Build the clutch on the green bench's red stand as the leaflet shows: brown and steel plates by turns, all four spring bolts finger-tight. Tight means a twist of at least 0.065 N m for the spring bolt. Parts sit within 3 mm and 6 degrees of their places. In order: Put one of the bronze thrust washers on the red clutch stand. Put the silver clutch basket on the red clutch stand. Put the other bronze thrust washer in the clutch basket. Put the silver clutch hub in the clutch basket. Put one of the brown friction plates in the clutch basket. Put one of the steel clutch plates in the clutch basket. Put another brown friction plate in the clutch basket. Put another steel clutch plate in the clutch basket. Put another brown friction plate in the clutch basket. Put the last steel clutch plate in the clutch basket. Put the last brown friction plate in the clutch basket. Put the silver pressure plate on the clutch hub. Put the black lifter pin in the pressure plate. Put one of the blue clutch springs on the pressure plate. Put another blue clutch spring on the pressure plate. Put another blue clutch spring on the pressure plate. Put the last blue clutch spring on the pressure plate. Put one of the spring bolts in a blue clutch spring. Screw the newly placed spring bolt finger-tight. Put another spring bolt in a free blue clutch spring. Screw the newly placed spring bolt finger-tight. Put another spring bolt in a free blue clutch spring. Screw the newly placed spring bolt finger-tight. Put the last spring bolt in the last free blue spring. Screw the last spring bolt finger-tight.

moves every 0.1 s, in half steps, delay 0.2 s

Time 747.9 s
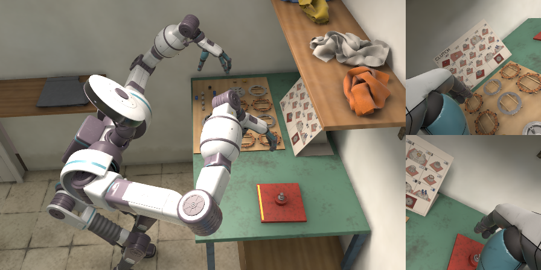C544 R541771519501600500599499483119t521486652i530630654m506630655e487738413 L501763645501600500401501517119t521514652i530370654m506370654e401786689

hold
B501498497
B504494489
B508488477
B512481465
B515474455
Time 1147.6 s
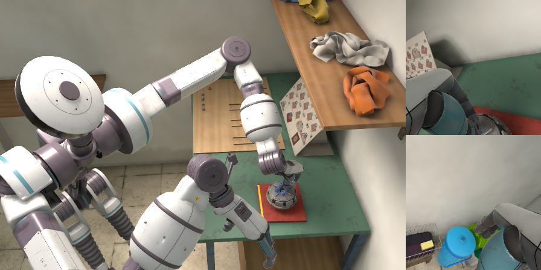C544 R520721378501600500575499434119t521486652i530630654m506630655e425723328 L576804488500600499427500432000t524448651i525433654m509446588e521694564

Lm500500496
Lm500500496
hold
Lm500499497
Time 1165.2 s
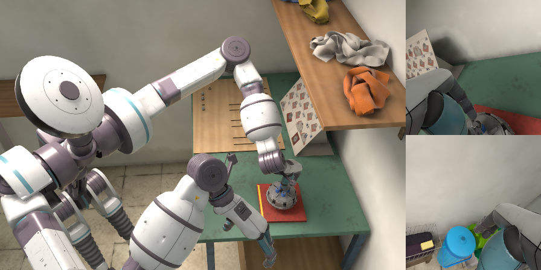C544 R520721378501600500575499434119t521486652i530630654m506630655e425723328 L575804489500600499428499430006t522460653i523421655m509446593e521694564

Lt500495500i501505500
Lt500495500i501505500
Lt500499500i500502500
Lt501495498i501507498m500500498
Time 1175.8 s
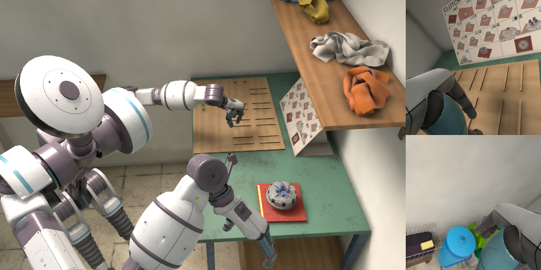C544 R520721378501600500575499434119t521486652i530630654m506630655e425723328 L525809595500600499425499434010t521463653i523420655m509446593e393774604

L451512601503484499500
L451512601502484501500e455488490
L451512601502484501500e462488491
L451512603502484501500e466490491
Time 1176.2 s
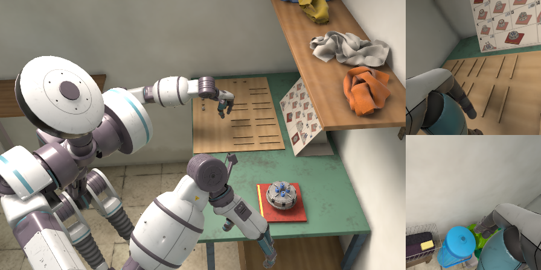C544 R520721378501600500575499434119t521486652i530630654m506630655e425723328 L515811616500600499434500425010t521463653i523420655m509446593e382773601

L451514603501484498500e469492490
L451512603501486498500
L451512601503486499500
L451512601502486501500
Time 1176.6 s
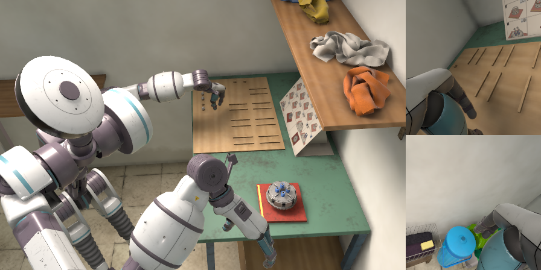C544 R520721378501600500575499434119t521486652i530630654m506630655e425723328 L505814637500600499442499418010t521463653i523420655m509446593e375771599

L451512601502488501500
L451510601502490501500
L453512593503492499500
L458510584503492499500
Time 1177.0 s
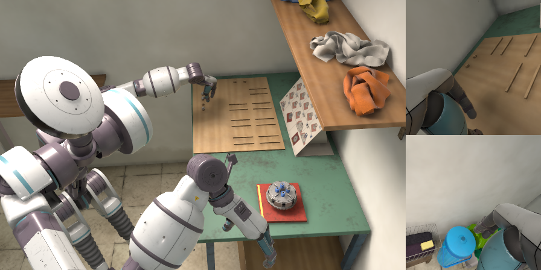C544 R520721378501600500575499434119t521486652i530630654m506630655e425723328 L495817658500600499450499413010t521463653i523420655m509446593e372769599

L465510572
L470508561
L476506551
L480504542
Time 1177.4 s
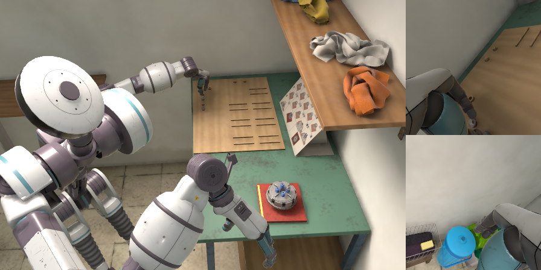C544 R520721378501600500575499434119t521486652i530630654m506630655e425723328 L486819675500600500455499411010t521463653i523420655m509446593e371767599

L487502529
L492502519
L495500509
hold
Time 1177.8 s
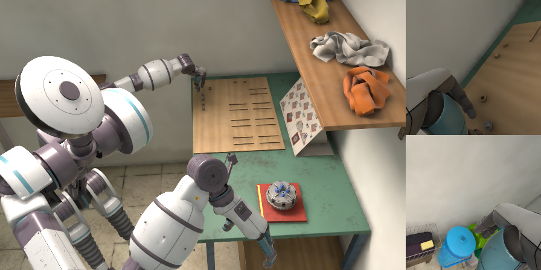C544 R520721378501600500575499434119t521486652i530630654m506630655e425723328 L482820684500600500455500411010t521463653i523420655m509446593e372766600

hold
hold
hold
L507506495498500499500
L514510491
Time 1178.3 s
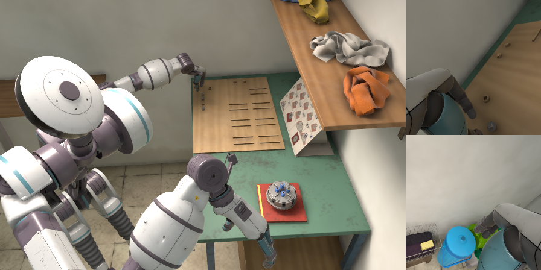C544 R520721378501600500575499434119t521486652i530630654m506630655e425723328 L482820686500600500455500411010t521463653i523420655m509446593e371766600

L516514490499502497500
L515518492
L513520493498500499500
L510520494
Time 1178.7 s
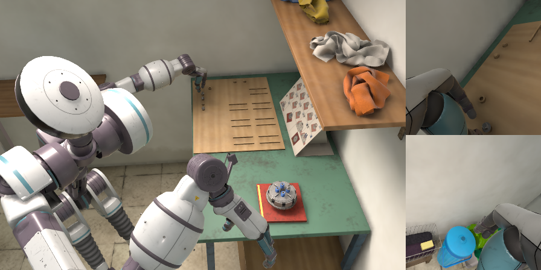C544 R520721378501600500575499434119t521486652i530630654m506630655e425723328 L484822684501600500454500411010t521463653i523420655m509446593e373767600

L504518497
L500516500
L500510500
L500506500
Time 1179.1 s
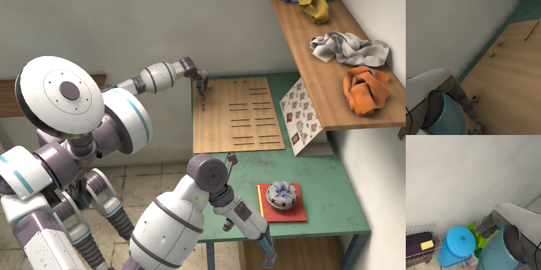C544 R520721378501600500575499434119t521486652i530630654m506630655e425723328 L486826683501600499454499411010t521463653i523420655m509446593e374769600

hold
hold
Lt500498500i500501500
Lt500495500i500504500
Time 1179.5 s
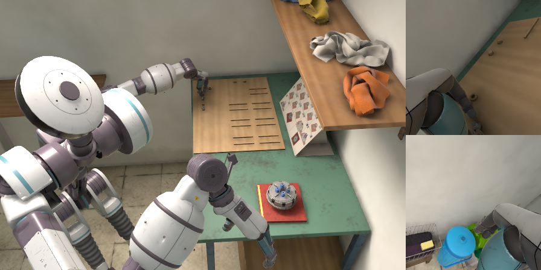C544 R520721378501600500575499434119t521486652i530630654m506630655e425723328 L486827683501600499454500411009t521463653i523421655m509446593e374770600

hold
Lt500495500i501504500
Lt500496500i501504500
Lt500496500i501504500
Lt500496500i500504500
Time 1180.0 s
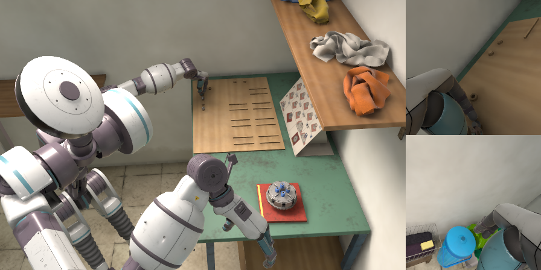C544 R520721378501600500575499434119t521486652i530630654m506630655e425723328 L486827683501600499454500411002t522458653i524425655m509446593e374770600

Lt500498499i500502499
Lt500495498i500505498m500500498
Lm500501496
Lt501494499i501505499
